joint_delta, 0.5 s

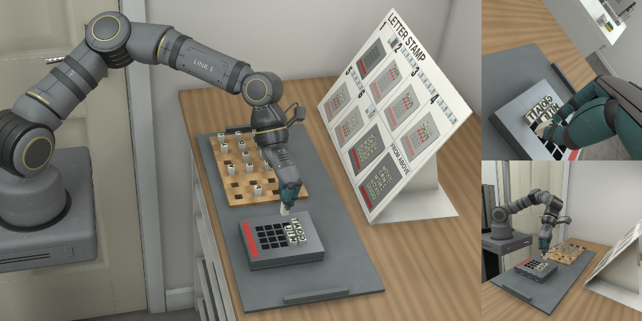R joints -42 60 -80 88 32 56 50, 534 -158 90, 0 0 -100, 16 -99 0, 2, tips 13 28 105, 14 47 106, 5 37 53. Torso joints 534. Base. Camera 232 -1017 913, 19 76 -63, 98 -22 3

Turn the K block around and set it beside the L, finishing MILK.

R544554502434501577606498t502512497i502486495m500500500 B500500500
